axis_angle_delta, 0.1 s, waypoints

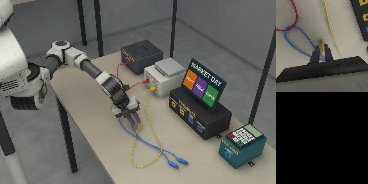R 640 -119 37, 40 -17 -90, 76 -48 43, 17. Base. Camera 104 -1010 1006, 41 67 -61, 85 -53 0

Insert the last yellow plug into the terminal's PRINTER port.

position: -0.1 -0.3 -1.6; rotation: 0.90 0.09 -0.43 0.3
base: 0.0 0.0 0.0
